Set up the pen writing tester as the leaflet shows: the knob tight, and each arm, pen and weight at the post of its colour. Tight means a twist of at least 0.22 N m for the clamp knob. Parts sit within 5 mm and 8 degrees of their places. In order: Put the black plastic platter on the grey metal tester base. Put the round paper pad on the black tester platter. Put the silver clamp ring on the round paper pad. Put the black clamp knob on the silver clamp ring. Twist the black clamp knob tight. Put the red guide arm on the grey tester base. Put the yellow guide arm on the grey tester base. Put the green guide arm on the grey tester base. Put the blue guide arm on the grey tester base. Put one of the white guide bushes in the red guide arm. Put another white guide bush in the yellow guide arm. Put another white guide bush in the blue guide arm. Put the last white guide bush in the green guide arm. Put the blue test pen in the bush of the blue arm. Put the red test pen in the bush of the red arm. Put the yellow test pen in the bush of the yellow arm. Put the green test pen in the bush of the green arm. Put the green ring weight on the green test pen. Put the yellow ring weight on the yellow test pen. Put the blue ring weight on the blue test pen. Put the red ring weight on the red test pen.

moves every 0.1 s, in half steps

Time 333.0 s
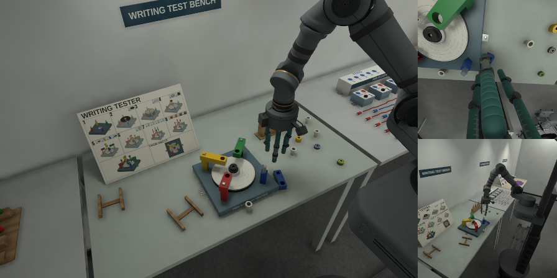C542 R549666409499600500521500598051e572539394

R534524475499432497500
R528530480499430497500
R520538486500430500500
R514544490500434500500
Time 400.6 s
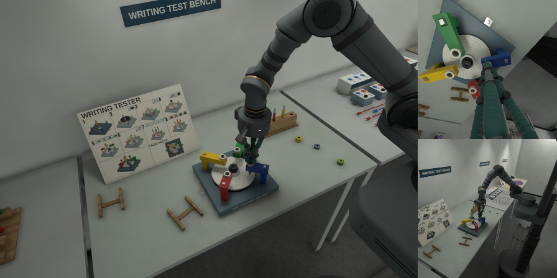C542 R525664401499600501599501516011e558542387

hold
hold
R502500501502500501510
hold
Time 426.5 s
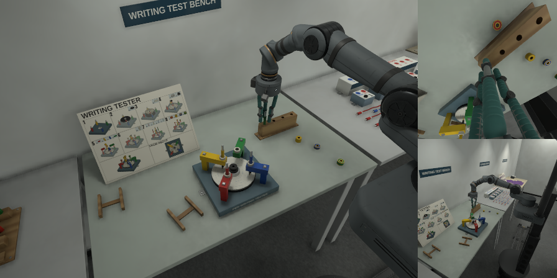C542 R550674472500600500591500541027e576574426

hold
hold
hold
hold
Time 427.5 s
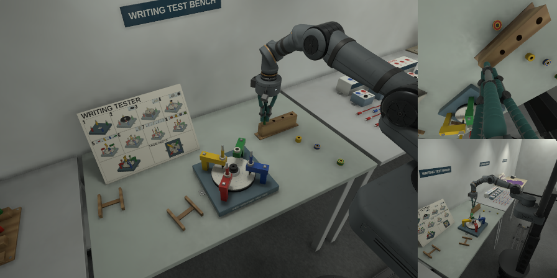C542 R550674472500600500591500541011e576574426

R500482500
R500462500
R501436498
R501418498
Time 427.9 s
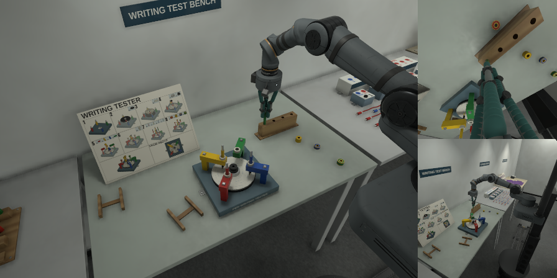C542 R550667472500600500591500541011e577568425

R494412492
R486420478
R467436453
R452452431
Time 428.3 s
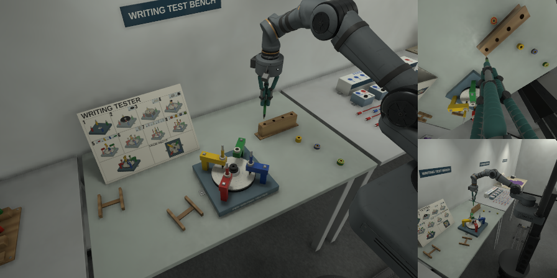C542 R548651469499600500591501541011e576556419

R443466418e477452450
R442474415e474460451
R443478418e472466452
R441478417e470468452
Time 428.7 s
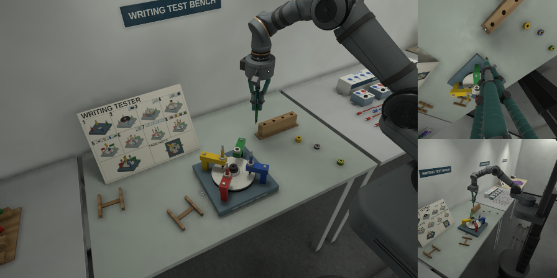C542 R535643450499600501591500541011e571546408

R442478415e470472452
R442478415e472474451
R442480415e470480452
R445486420e469484456
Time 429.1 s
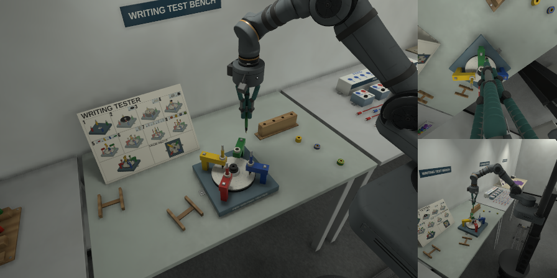C542 R523639431500600501591500541011e565540397

R453502432e469494466
R465518448e475504479
R480522472500500500500
R493520489
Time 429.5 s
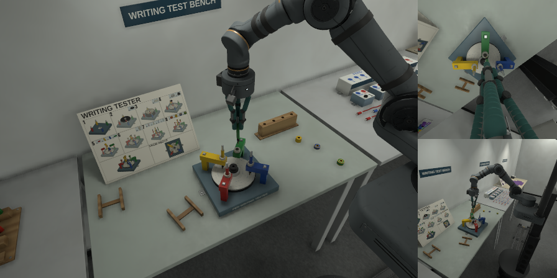C542 R515641419500600500591500541011e560540391

R499514497
R500508500
hold
hold
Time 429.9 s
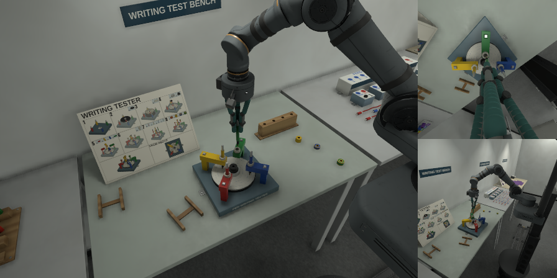C542 R515643419500600500591500541011e559541392

hold
R502508501
R501518503
R500524500499500502500
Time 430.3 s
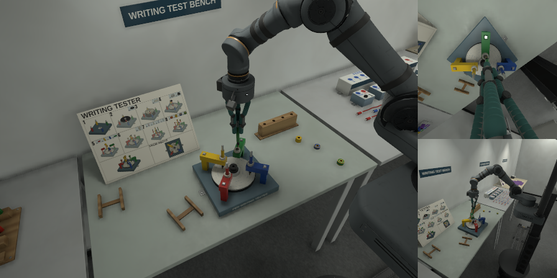C542 R515645419500600500591500541011e559541392

R498522499
R500522500499500504500
R500524500
R500534500499500504500
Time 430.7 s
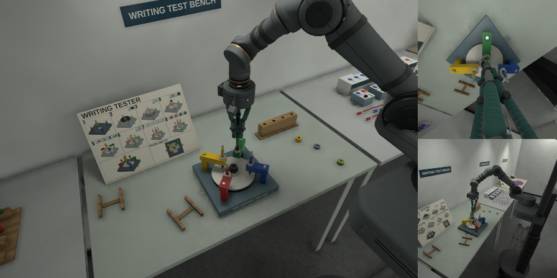C542 R515650419498600500591502541011e559543394

R500542500
R500548500
R498548499
R499538497
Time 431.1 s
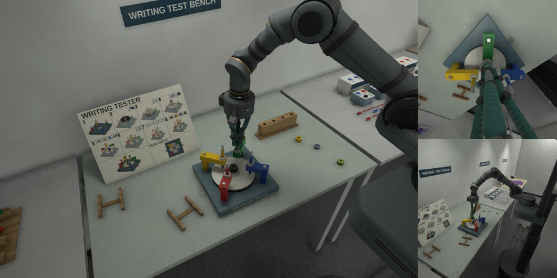C542 R515661419497600499591503541011e556548396

R501522498
R500512500
R500510500
R500508500
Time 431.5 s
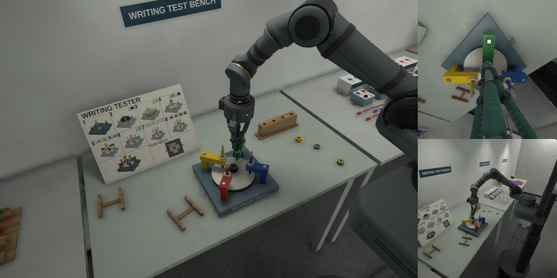C542 R515664419497600499591503541011e555551396

hold
hold
R500500500500500500510
hold
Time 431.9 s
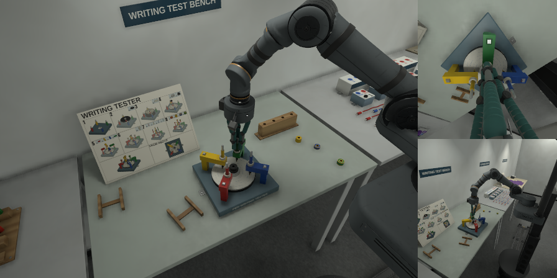C542 R515664419497600499591503541014e555551396

hold
hold
R500496500
R500478500
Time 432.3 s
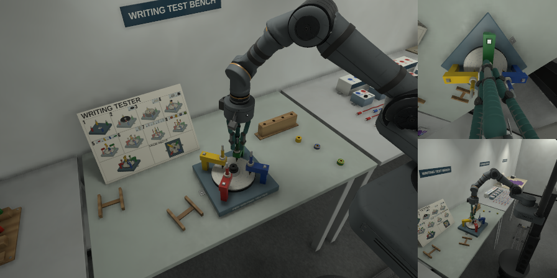C542 R515663419497600499591503541021e555551396

R500458500
R500434500
R504418499500500500520
R523430501
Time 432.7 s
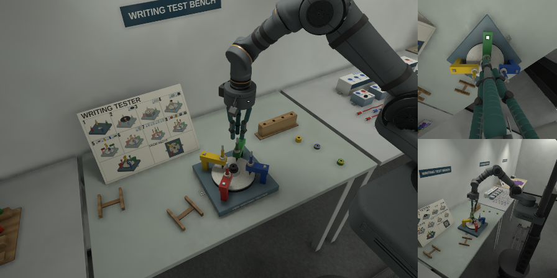C542 R515648419496600500591504541024e559543394

R548458501
R578492501
R599518502
R608532500499500497500
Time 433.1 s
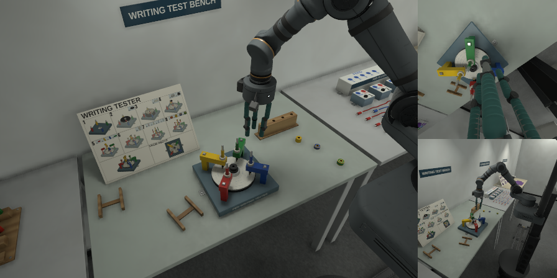C542 R533648420496600500591503541041e570536393

R608536500
R606538500
R608536500
R608536500499500497500
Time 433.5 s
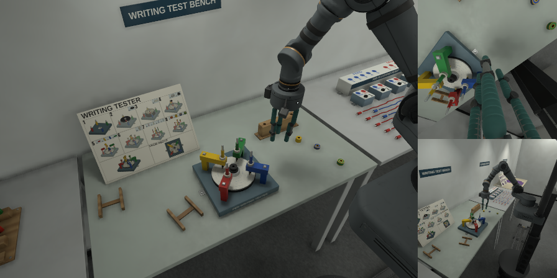C542 R553655420497600500591503541041e582534397

R608536500
R608538500
R608538500501500498500e560514522
R607536502
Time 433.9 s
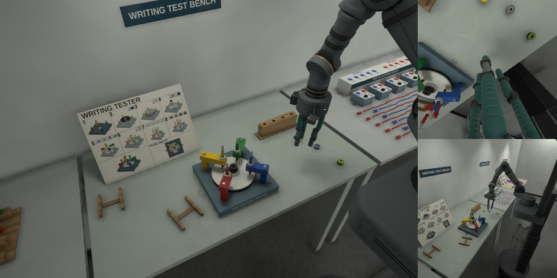C542 R579664421498600500591502541041e594536402

R608536500
R605536502501500498500
R605538502
R606538500
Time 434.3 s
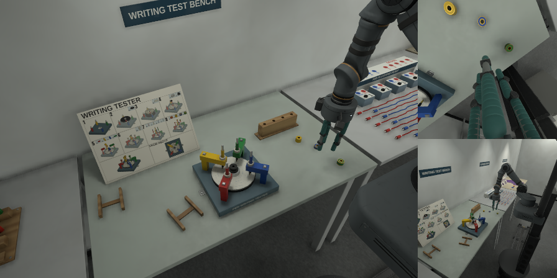C542 R602673422499600500591501541041e608540408

R604542499501502498500
R587548500
R563552500501500498500
R536544499
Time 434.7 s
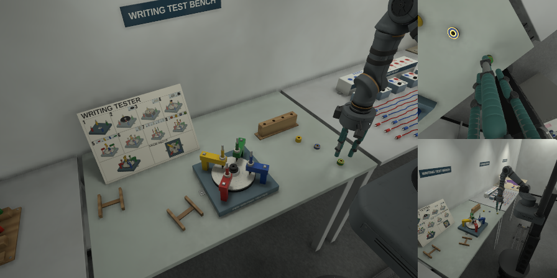C542 R619683422500600500591500541041e621549414

R515530499
R503516499
R500508500
hold
